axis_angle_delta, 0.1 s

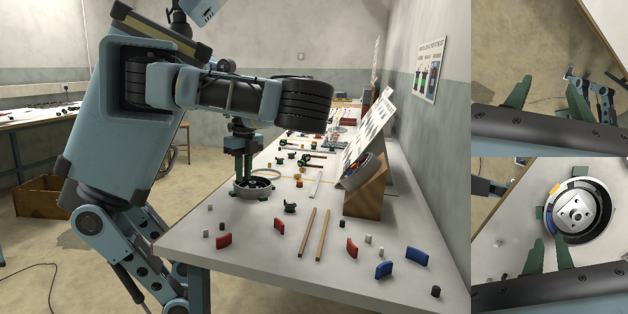R 284 -98 72, 0 -1 -100, 84 55 -1, 20. L 265 464 169, -1 -1 -100, 12 -99 1, 58. Base. Camera 189 -965 385, 8 96 -28, 100 -8 0

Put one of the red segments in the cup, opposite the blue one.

right position: 1.5 -4.7 0.9; rotation: 0.01 -0.01 -1.00 4.0
left position: 0.0 -0.1 0.1; rotation: 0.99 -0.03 0.10 0.1
base: 0.0 0.0 0.0
